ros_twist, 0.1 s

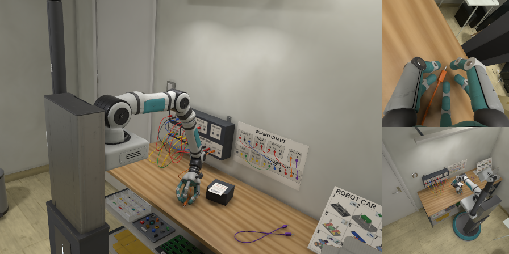R 456 -61 788, -65 -36 -66, -28 93 -23, 41, tips 0 -29 147, 27 -9 146, 17 23 147, -14 24 146, -26 -10 146. Base. Camera -550 -998 1688, 68 65 -34, 71 -70 9

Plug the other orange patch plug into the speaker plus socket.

twist: {linear: {x: 0.001, y: 0.002, z: 0.004}, angular: {x: 0.00, y: 0.00, z: 0.00}}
gripper: {position: 0.048}
thumb: {thumb_x: 0.000, thumb_y: -0.040, thumb_z: 0.000}
index: {index_x: 0.040, index_y: -0.016, index_z: 0.005}
middle: {middle_x: 0.021, middle_y: 0.033, middle_z: 0.008}
ring: {ring_x: 0.033, ring_y: -0.050, ring_z: 0.000}
little: {little_x: 0.062, little_y: 0.026, little_z: -0.003}
cmd_vel: {linear: {x: 0.000, y: 0.000}, angular: {z: 0.00}}
